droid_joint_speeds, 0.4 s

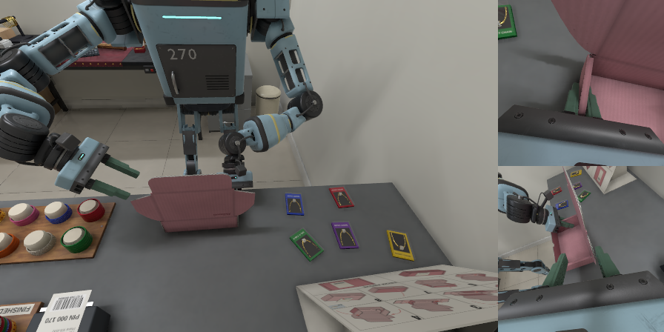R joints 84 43 -71 80 116 -61 -59, 562 -149 965, 5 76 -64, 99 -12 -7, 53. L joints 57 25 -71 96 7 -73 70, 532 106 783, 64 2 -76, 0 -100 -2, 10. Torso joints 470. Base. Camera 941 86 1374, -71 9 -69, 10 99 3

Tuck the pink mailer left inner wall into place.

[-0.05, -0.11, 0.12, -0.24, 0.14, -0.13, -0.43, 0.58, 0.00, 0.00, 0.00, 0.00, 0.00, 0.00, 0.00, 0.93, 0.000, 0.000, 0.000, 0.000]
